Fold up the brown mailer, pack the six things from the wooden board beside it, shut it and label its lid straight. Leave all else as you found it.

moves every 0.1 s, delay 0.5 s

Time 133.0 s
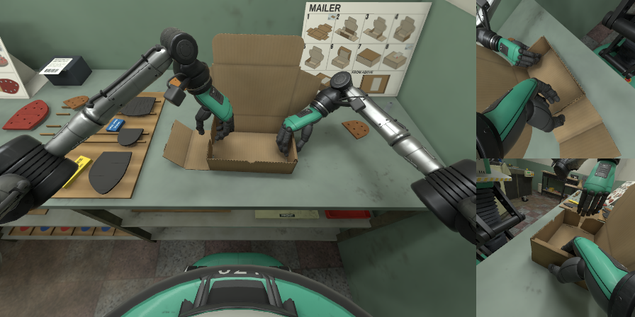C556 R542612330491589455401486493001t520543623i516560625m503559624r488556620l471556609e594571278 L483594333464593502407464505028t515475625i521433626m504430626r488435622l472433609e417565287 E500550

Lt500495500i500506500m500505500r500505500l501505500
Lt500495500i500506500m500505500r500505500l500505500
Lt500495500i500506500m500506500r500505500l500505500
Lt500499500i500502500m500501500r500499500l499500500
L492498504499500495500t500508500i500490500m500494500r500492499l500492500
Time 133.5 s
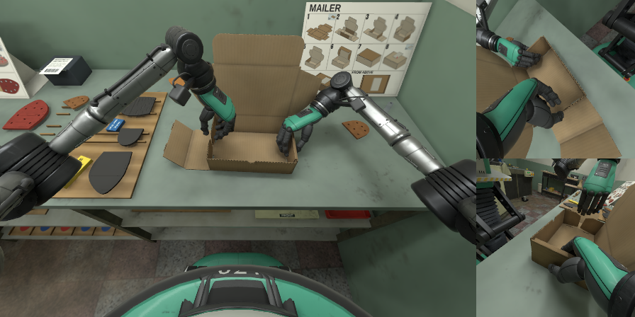C556 R542612330491589455401486493001t520543623i516560625m503559624r488556620l471556609e594571278 L483594333464593502407464504012t515467625i521441626m504438626r488443622l472441609e417565287 E500550

L480494504499500488500t500514500i500484501m500487500r500486500l500486500
L471491505499500484500t500515500i500483500m500486500r500483500l501483500
L469491505498500483500i500489499r500487500
L467494505498500483500l500493500
L463500505498500483500l500497500
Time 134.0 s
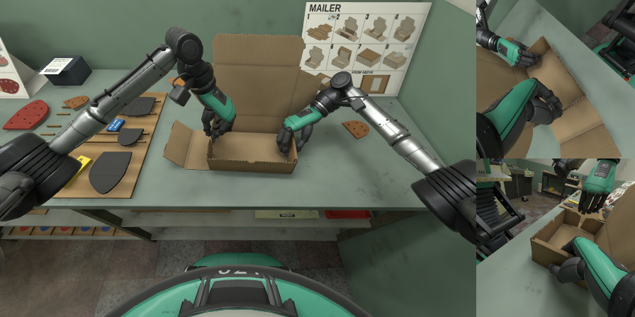C556 R542612330491589455401486493001t520543623i516560625m503559624r488556620l471556609e594571278 L482594334467594502406466505005t515464625i521445626m504441626r488445621l472443609e415565287 E500550

L459507505498500483500
L456512506498500483500
L464523505499500488500
L478536505499500494500
L500541503
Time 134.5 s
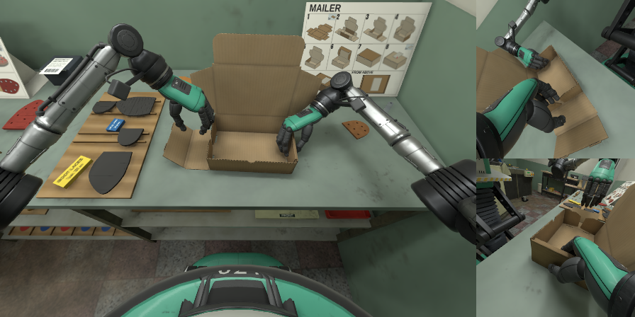C556 R542612330491589455401486493001t520543623i516560625m503559624r488556620l471556609e594571278 L467590334496600501400496505036t515478625i521428625m504428626r488427621l472426609e401567274 E500550

L518537502
L520524501
L511511502
hold
hold
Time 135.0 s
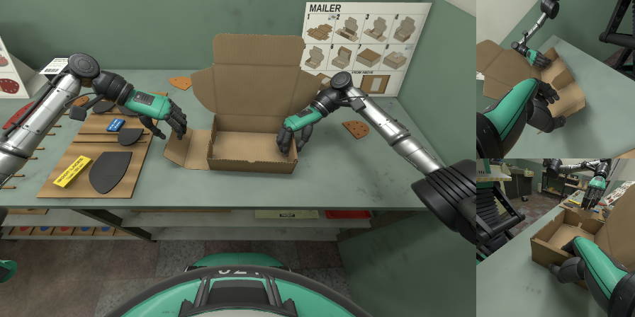C556 R543612330491589455401486493001t520543623i516560625m503559624r488556620l471556609e594571278 L453602335515599499401515505036t515479625i521428625m504428626r488427621l473425609e396571264 E500550

Lt500498499i500501500m500502499l500501500
Lt500498500i500505500m500506500r500504500l500504500
Lt500499500m500505500
Li500505500m500505500r500504500l500505500
Li500505500m500505500r500504500l500505500
Li500505500m500505500r500504500l500505500
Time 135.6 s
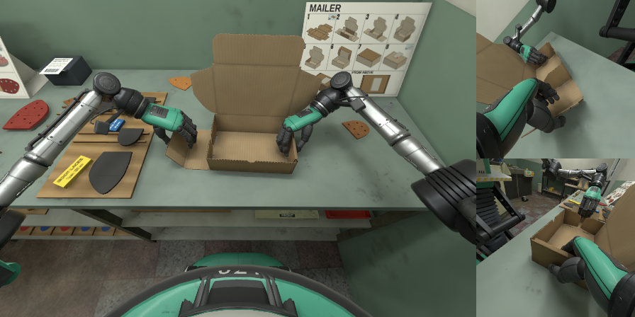C556 R543612330491589455401486493001t520543623i516560625m503559624r488556620l471556609e594571278 L458608335514599499401514505037t515479625i521428625m504428626r488427621l473425609e398573264 E500550

Li500505500m500505500r500504500l500505500
Li500505500m500505500r500504500l500505500
Li500505500m500505500r500504500l500506500
Li500505500m500505500r500504500l500506500
Li500505500m500505500r500504500l500506500
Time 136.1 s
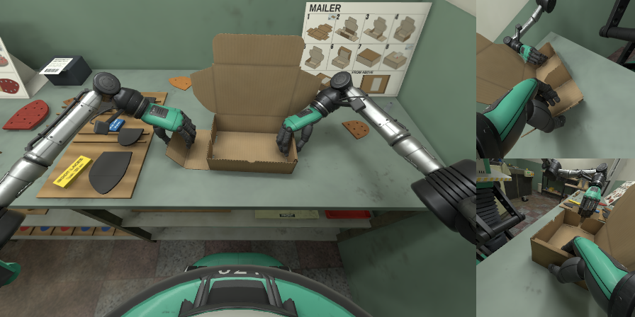C556 R543612330491589455401486493001t520543623i516560625m503559624r488556620l471556609e594571278 L458608335514599499401514505028t515478625i521435625m504436625r488433621l472432609e398573264 E500550

Li500505500m500505500r500504500l500506500
Li500506500m500505500r500504500l500505500
Lt500494499i500501499m500500499r500507500l501505500
Lt501487498i500504498m500501499r500508500
Lt501480495i499506496m500502498
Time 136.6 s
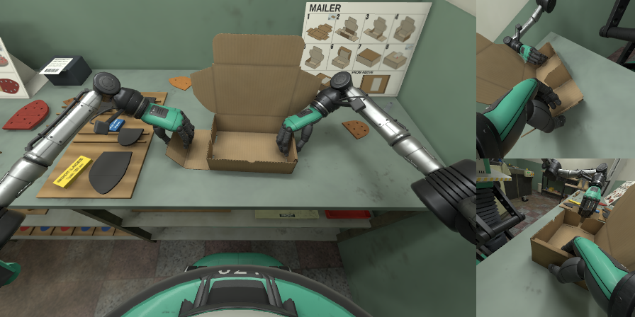C556 R543612330491589455401486493001t520543623i516560625m503559624r488556620l471556609e594571278 L458608335514599499401514505020t515478625i521443626m504444625r488439621l472441609e398573264 E500550

Lt502480494i499508496m500504498
hold
Lt501487496i500509497m500505499r500504500l500502500
Lt501487496r500503499
Lt501486496i499510497m501506498r501503498
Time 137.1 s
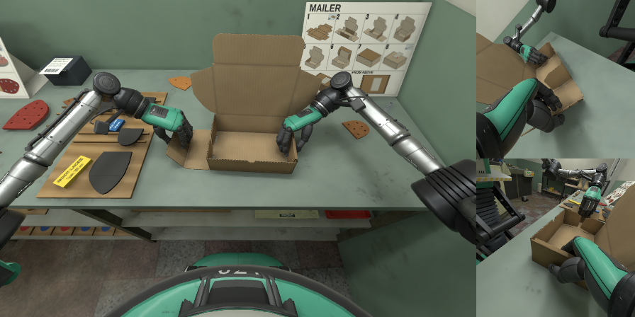C556 R543612330491589455401486493001t520543623i516560625m503559624r488556620l471556609e594571278 L458608335514599499401514505007t516470623i521449624m504448625r488448622l473449610e398573264 E500550

Lt502484495i499511497m501506498r501503498
Lt502483494i499511496r500502499
Lt502481494m500507498r500501500
hold
hold
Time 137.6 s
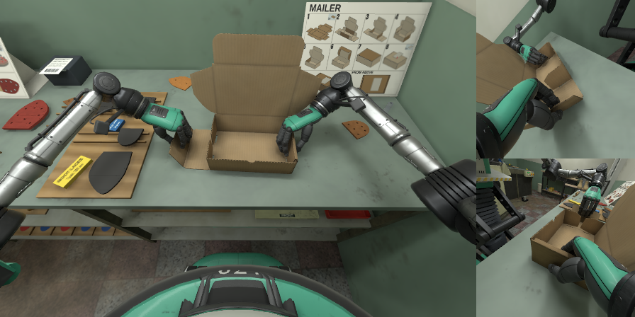C556 R542612330491589455401486493001t520543623i516560625m503559624r488556620l471556609e594571278 L458608335514599499401514505000t515465623i521452624m504451624r487451622l473451610e398573264 E500550

L504498503500500503500
L509492502500500506500
L515486502500500509500
L519482502500500512500
L523480502501500514500
